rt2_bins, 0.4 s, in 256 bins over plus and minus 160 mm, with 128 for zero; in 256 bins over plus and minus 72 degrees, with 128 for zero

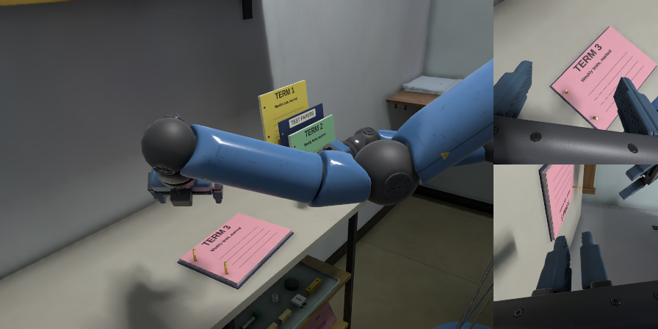R 544 74 882, 45 87 -17, -15 27 95, 16. L 671 392 975, 33 -61 -72, -90 -43 -5, 94. Base. Camera 261 955 1336, 42 -81 -41, -90 -43 -5

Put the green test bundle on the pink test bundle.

0 102 59 131 131 100 133 211 128 128 128 128 128 128 0 128 128 128
